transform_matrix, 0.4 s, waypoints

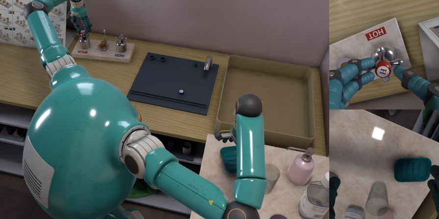R 303 -382 254, 0 1 -100, 50 87 0, 126, tips 0 -75 146, 12 74 147, -12 74 147. L 377 700 132, 0 -1 -100, -29 96 -1, 27, tips 0 23 146, 12 -21 146, -12 -22 146. Base. Camera -314 -738 1187, 45 51 -73, 76 -65 1
right matrix: -0.866 0.499 -0.002 0.303 0.499 0.866 0.006 -0.382 0.005 0.004 -1.000 0.254; gripper: 0.126; thumb: 0.000 -0.075 0.146; index: 0.012 0.074 0.147; middle: -0.012 0.074 0.147
left matrix: -0.957 -0.292 0.002 0.377 -0.292 0.957 -0.005 0.700 0.000 -0.006 -1.000 0.132; gripper: 0.027; thumb: 0.000 0.023 0.146; index: 0.012 -0.021 0.146; middle: -0.012 -0.022 0.146
base: 0.000 0.000 0.000

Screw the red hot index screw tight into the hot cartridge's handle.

left matrix: -0.331 -0.944 -0.001 0.377 -0.944 0.331 -0.009 0.698 0.009 -0.002 -1.000 0.132; index: 0.012 -0.021 0.147; middle: -0.012 -0.021 0.146
